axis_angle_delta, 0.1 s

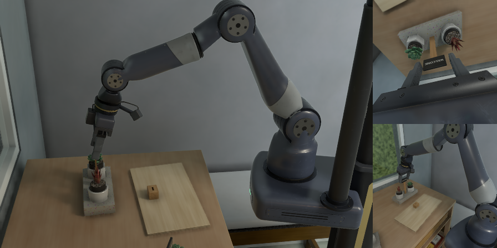R 617 177 1015, 27 9 -96, -33 94 0, 62. Camera 221 1263 1682, 11 -88 -46, -99 -14 2

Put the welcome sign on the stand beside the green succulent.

position: -0.3 -0.1 0.9; rotation: 0.69 -0.72 -0.03 0.1
